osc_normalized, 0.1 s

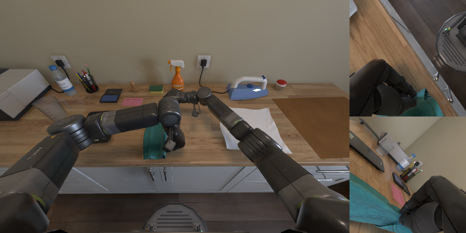R 608 47 983, 28 53 -80, 9 82 57, 0, tips 14 37 125, 18 51 126, 3 50 125, -12 47 122, -28 49 109. L 345 34 970, 1 54 -84, -4 84 54, 0, tips 14 -38 126, 22 -51 126, 4 -51 125, -13 -47 121, -28 -49 109. Base. Head 0 48. Camera 72 0 1480, 67 0 -74, 0 -100 0

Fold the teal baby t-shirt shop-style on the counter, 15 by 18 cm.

[-0.002, 0.054, 0.050, -0.010, -0.007, -0.011, 1.00, 0.000, 0.000, 0.000, 0.000, 0.000, 0.000, 0.000, 0.000, 0.000, 0.000, 0.000, 0.000, 0.000, 0.000, 0.000, -0.003, 0.036, 0.032, -0.010, -0.008, 0.000, 1.00, 0.000, 0.000, 0.000, 0.000, 0.000, 0.000, 0.000, 0.000, 0.000, 0.000, 0.000, 0.000, 0.000, 0.000, 0.000, 0.000, 0.000, 0.000, 0.000, 0.000]
